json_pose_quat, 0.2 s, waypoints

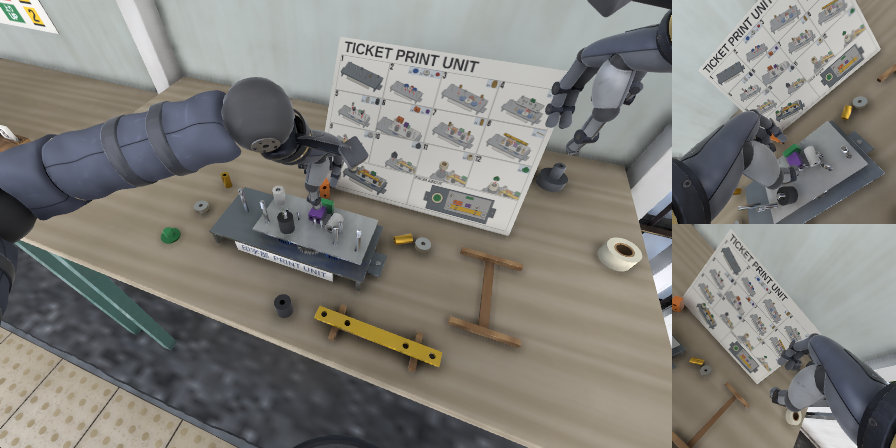R 485 -298 1135, 0 0 -100, 100 -9 0, 36, tips 15 21 125, 23 72 125, 6 73 125, -10 40 66, -21 39 59. L 525 9 991, 0 0 -100, -89 46 0, 26, tips 15 -18 124, 15 -76 125, 6 -43 74, -10 -40 66, -21 -39 60. Base. Head 0 50. Camera 138 -12 1374, 64 1 -77, 0 -100 -1
{"right": {"position": [0.485, -0.298, 1.135], "rotation": [0.002, -0.737, -0.676, 0.000], "gripper": 0.036, "thumb": [0.015, 0.021, 0.125], "index": [0.023, 0.072, 0.125], "middle": [0.006, 0.073, 0.125], "ring": [-0.010, 0.040, 0.066], "little": [-0.021, 0.039, 0.059]}, "left": {"position": [0.525, 0.009, 0.991], "rotation": [0.000, 0.521, -0.853, -0.001], "gripper": 0.026, "thumb": [0.015, -0.018, 0.124], "index": [0.015, -0.076, 0.125], "middle": [0.006, -0.043, 0.074], "ring": [-0.010, -0.040, 0.066], "little": [-0.021, -0.039, 0.060]}, "base": [0.000, 0.000, 0.000], "head": [0.000, 0.873]}

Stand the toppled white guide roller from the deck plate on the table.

{"right": {"position": [0.485, -0.297, 1.135], "rotation": [0.003, -0.737, -0.676, -0.001], "gripper": 0.037, "thumb": [0.015, 0.021, 0.124]}, "left": {"position": [0.516, -0.006, 0.969], "rotation": [0.003, 0.517, -0.856, 0.002], "thumb": [0.015, -0.019, 0.124], "middle": [0.006, -0.044, 0.075], "ring": [-0.011, -0.040, 0.066]}}
